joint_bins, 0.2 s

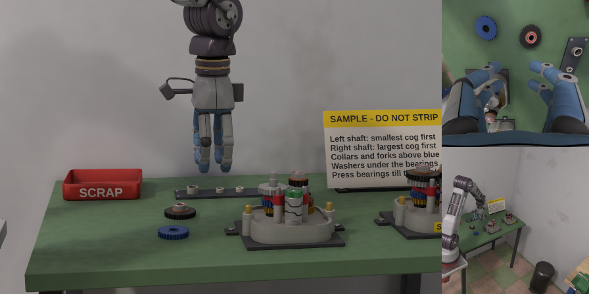R joints -29 25 110 1 45 -62, 741 254 112, 0 1 -100, -1 100 1, 43, tips 19 -30 146, 18 30 146, -18 30 146, -18 -30 146. Torso joints 375. Camera 581 -983 406, 14 97 -21, 99 -14 0

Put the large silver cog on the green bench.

142 130 113 129 141 111 88 128 128 128 128 128 128 128 128 128 128 128 128 128
